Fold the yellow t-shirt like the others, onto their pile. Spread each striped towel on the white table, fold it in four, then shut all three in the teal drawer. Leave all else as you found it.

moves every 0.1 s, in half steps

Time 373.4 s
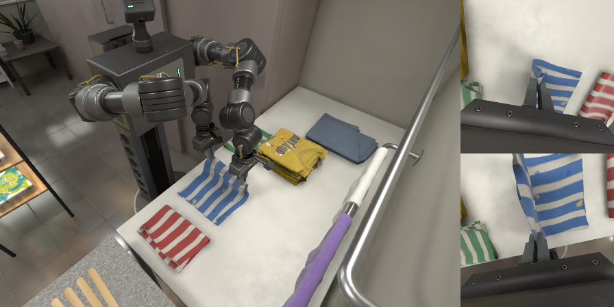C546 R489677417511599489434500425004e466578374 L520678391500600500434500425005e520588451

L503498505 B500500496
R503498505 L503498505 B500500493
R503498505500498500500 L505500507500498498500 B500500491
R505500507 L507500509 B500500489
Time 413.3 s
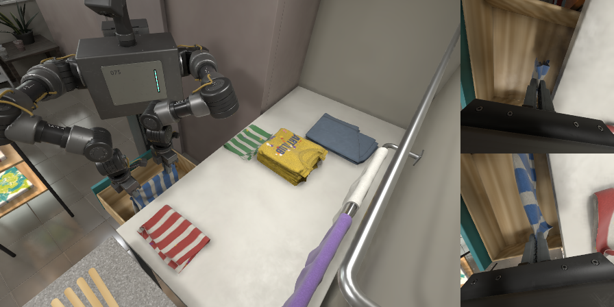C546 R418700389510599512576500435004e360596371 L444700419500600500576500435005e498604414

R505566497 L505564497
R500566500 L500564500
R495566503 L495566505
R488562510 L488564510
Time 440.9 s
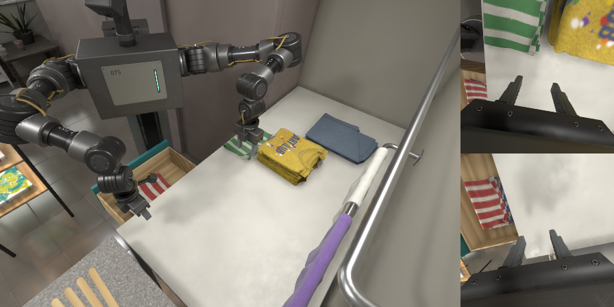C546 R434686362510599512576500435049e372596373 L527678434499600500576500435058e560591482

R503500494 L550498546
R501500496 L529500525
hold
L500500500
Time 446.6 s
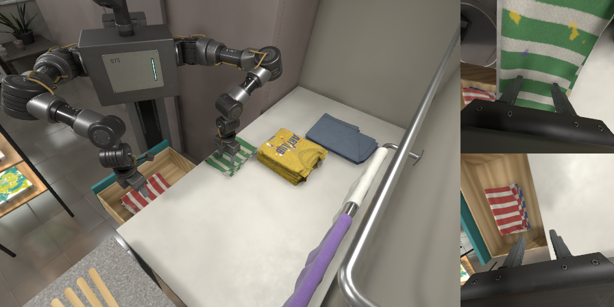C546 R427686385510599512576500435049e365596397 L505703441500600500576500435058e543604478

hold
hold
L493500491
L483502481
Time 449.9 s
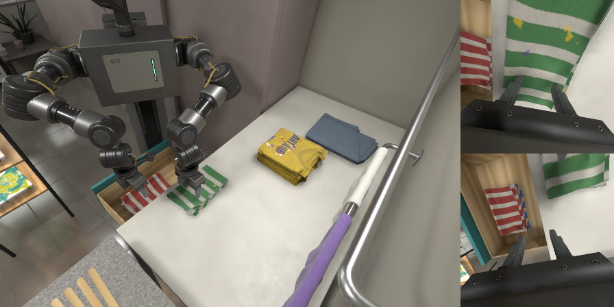C546 R427686385510599512576500435049e365596397 L472697393500600500576500435055e500604442

R527504508 L518454539
R545506513 L526464558
R556510515 L528476569
R560510517 L528486571500500500497
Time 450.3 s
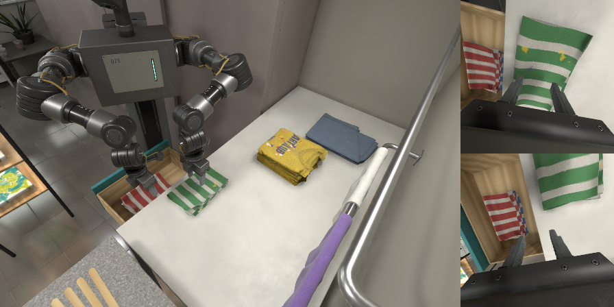C546 R436688387510599512576500435049e372598399 L476690404500600500576500435052e510598448

R560510519 L524496570e553486536
R560510521500500498500 L520500568
R563512526 L519504565
R567512528 L517506565
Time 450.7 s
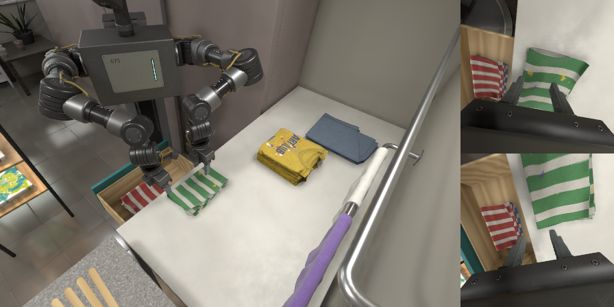C546 R448690392510599512576500435049e383600403 L480690417500600499576499435052e520596455

R561510525 L512508556
R546508519 L508508544502500500497
R525504510 L503504523
R508502503
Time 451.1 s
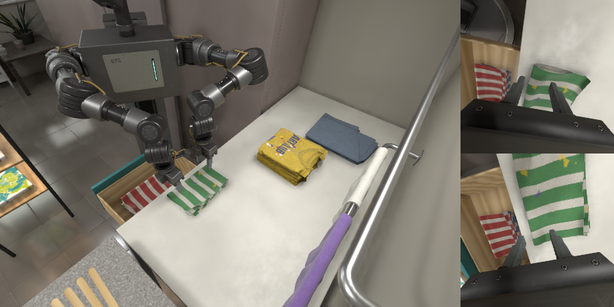C546 R456691395510599512576500435049e392603408 L482692425500600500576500435049e525597458

hold
L500500500
hold
hold
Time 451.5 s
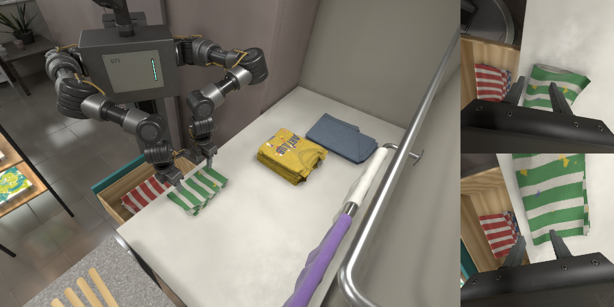C546 R456691395510599512576500435049e392603408 L482692425500600500576500435049e525597458

hold
hold
R500504500 L500506500
R502512500 L504512501500502500500
R504520503500502500500 L506520501
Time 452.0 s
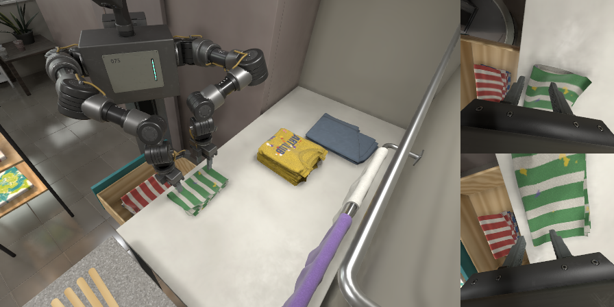C546 R456693395510599512576500435049e393604408 L482693425500600500576500435049e525598458

R504526501 L506524499
R504528501 L502528498
R502530500 L500528500500502500500
R500528500 L500528500
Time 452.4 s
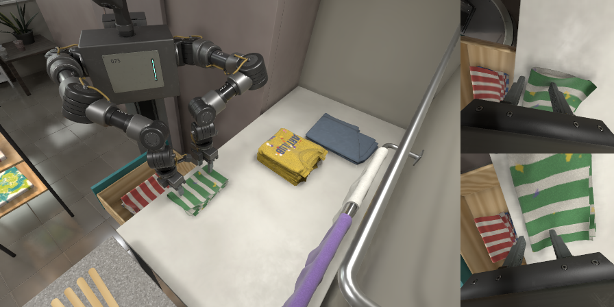C546 R457698395511599512575500434049e394607408 L483698425500600500575500434049e526602458

R498528500 L500528500
R500524500 L500524500
R500518500 L500518500
L500510502
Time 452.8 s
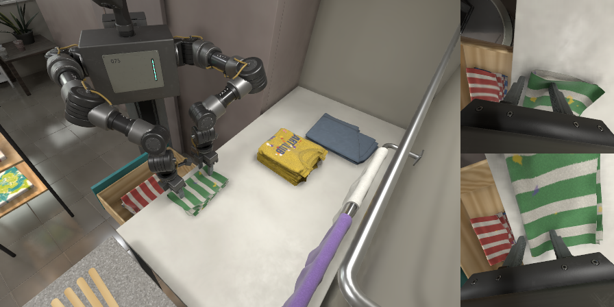C546 R457702395511599512575500434049e395611409 L483703424500600500575500434049e525605457

hold
R500502500
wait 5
R500502500500500500497 L500502498500500500496
L502502498
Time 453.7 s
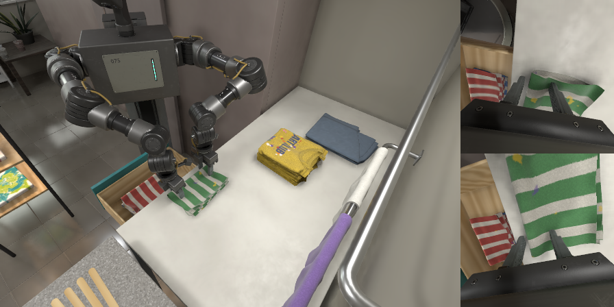C546 R457702395511599512575500434049e394611409 L483703425500600500575500434049e525606457

R502502498500500500492 L503502496500500500492
R503502496 L505500497
R505502497500500502494 L505500497500500502494
R505502497 L505502497
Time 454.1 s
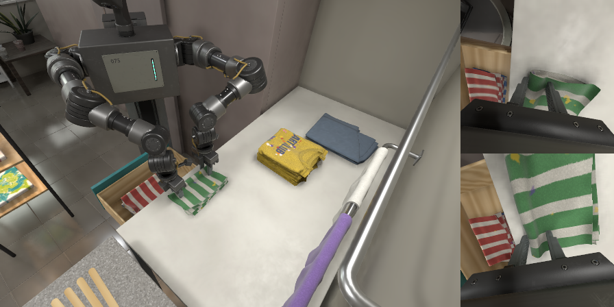C546 R457702394511599511575499434035e395611409 L483703424500600500575500434035e526606457

R505502497500500500496 L505502497500500500496
R505502497 L505502497e496494497
R503502496500500500495 L503502496500500500495
R505502497 L503502496
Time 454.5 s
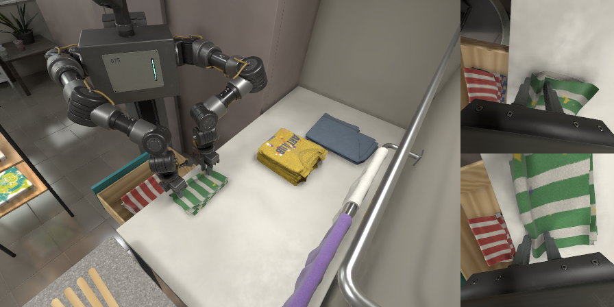C546 R458702394511599511575499434027e396611410 L484703423500600500575500434026e526605457

R505502497500500500495 L505502497500500500495
R505502495 L505502497
R503502494502500500496 L505502497502500500495
R503502494 L505502497
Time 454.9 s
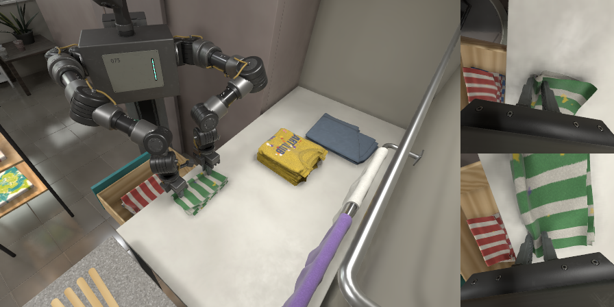C546 R459702393511599512575499434018e397612411 L485703423500600500575500434017e526605457

R505502497500502502494 L505504497500500500495
R505502497 L505504497
R505502497500500500493 L505504497500500500493
R505502493500500500493 L507504495500500500493
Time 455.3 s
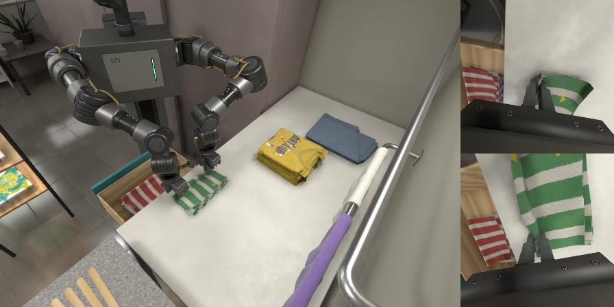C546 R460702393511599512575500434011e399612412 L485703422500600500575500434005e526605457

R505502493500500500494 L507504495
R505502495500500500495 L507504497
hold
L502504500502500500490
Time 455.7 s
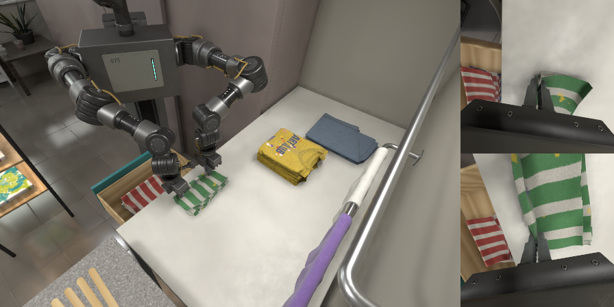C546 R460702392511599512575500434005e400612413 L486703421500600499575500434005e526605458

L502504500
R500502498500500500490
hold
hold
hold
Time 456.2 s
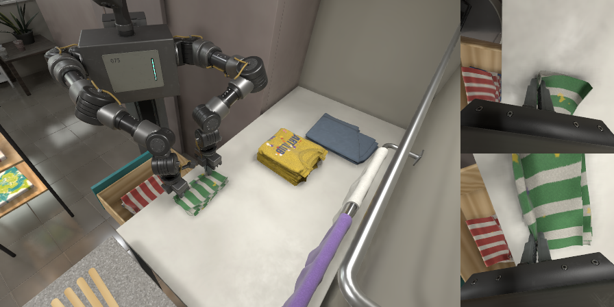C546 R460702392511599512575500434005e400612413 L486703421500600500575501434004e526605458

hold
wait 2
R501498496 L502498500
R501490496 L502492498500498498500
R503480496 L504482499
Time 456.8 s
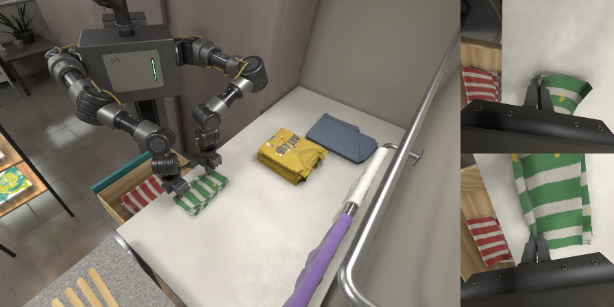C546 R461702392511599512575500434005e400612413 L486702421500600500575500434004e526605458

R503472496 L502474500
R502470498498498502500 L502468500
R500470498 L502468500500498500500
R500474498500498500500 L502474498
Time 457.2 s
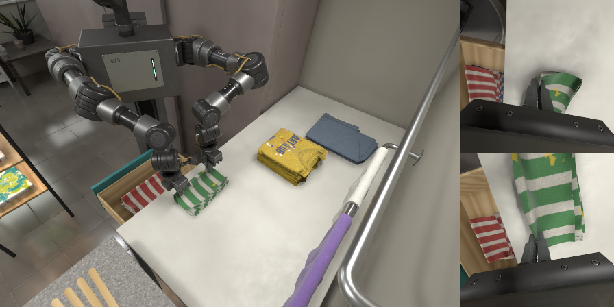C546 R461696391510599511576500435005e401608414 L487697421500600500576500434004e526601459

R500482498 L500482498
R500490498 L500490498500500500500
hold
hold
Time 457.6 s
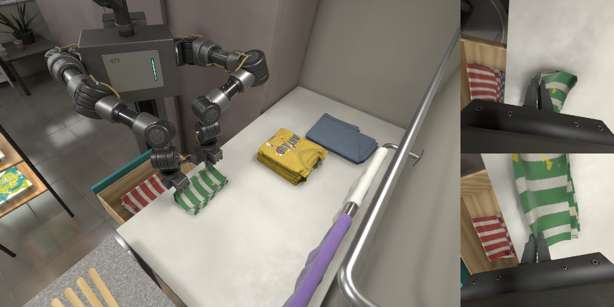C546 R461694391511599512576500435004e401607414 L487694421500600500576500435004e527600459

hold
R498486500 L500486500
R498470498 L498470500
R495450495 L496450497
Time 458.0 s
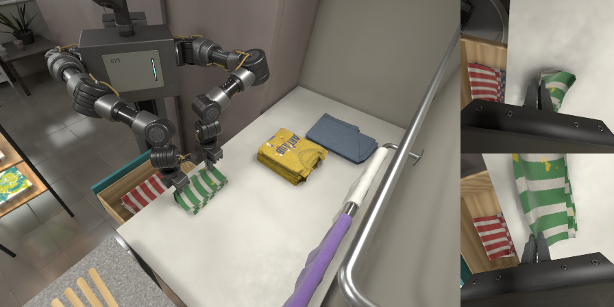C546 R461691391511599512576500435004e400605413 L487692421500600500576500435004e527598460

R492440497 L492438497e493454507
R487432494 L487432494e489448506
R481432495 L481432495e479440503
R468432495 L470434496e469434501
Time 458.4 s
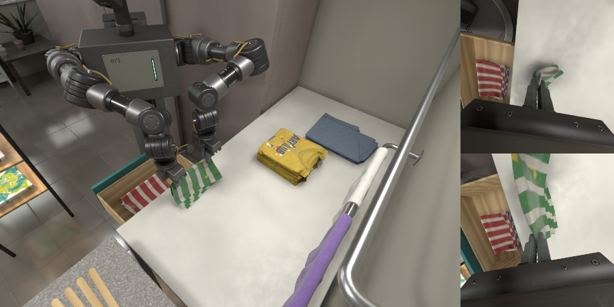C546 R459679390511599512576500435004e397596413 L485680420500600500576500435004e525589461

R458436498 L460436498e462438496
R450452499 L450452499
R447470500 L447470500
R445488500 L447488500
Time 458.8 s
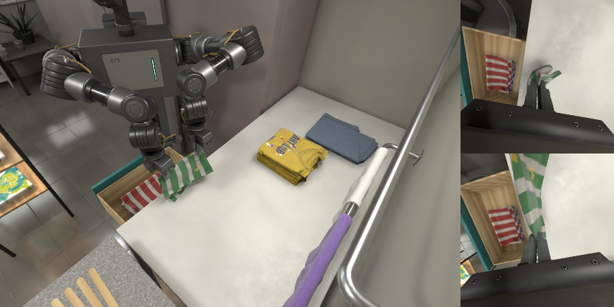C546 R450669389511599512576499435004e387588409 L476670419500600500576500435004e518580459

R443496500 L445496502
R441500503 L441500503
R437502505 L436502507
R432502508 L432502508
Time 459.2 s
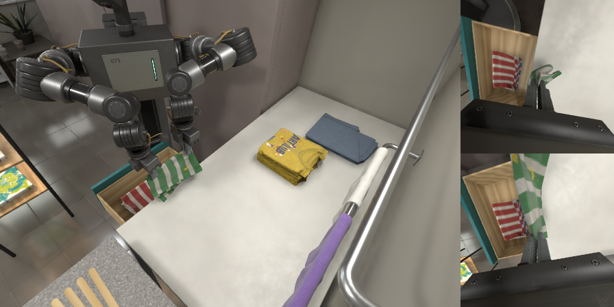C546 R439669390511599512576500435004e374585403 L465669420500600500576500435004e511580454

R428504509 L428504509
R424506509 L426506509e448498472
R424508509 L424508511e445498474
R434506508 L436506511
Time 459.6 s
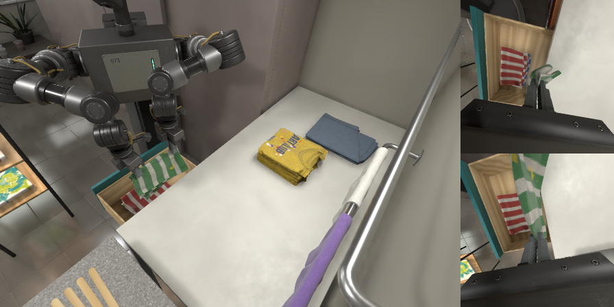C546 R425670391511599512576499435004e359585398 L451670421500600500576500435004e501579449

R448504508 L450506509
R473502504 L473502504
L491502503
hold
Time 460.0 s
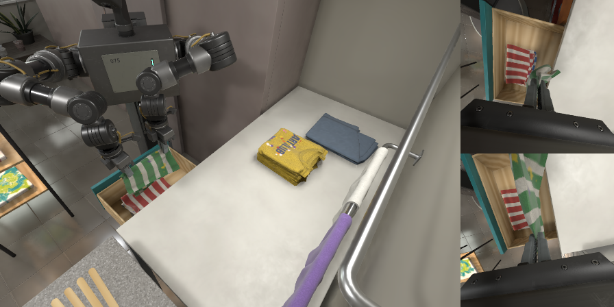C546 R418671392511599512576500435004e352585397 L443671422500600500576500435004e496580446

hold
hold
hold
hold
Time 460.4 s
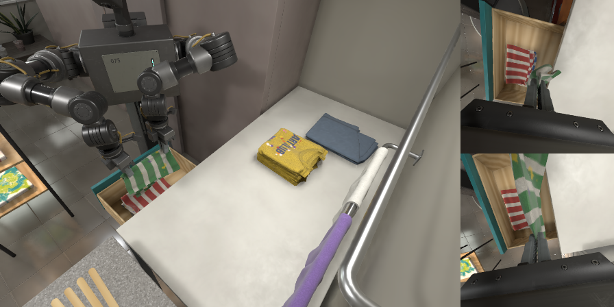C546 R418671392511599512576500435004e352585397 L444671422500600500576500435004e496580446

hold
hold
hold
hold
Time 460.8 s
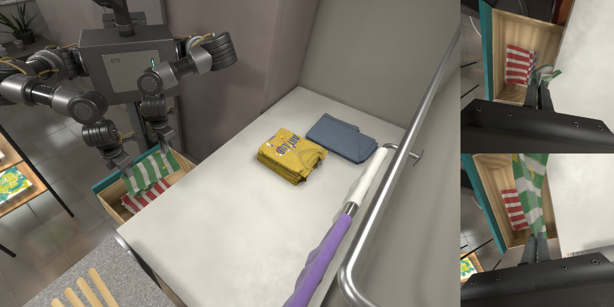C546 R418671392511599512576500435004e352585397 L444671422500600500576500435004e496580446

hold
hold
hold
hold
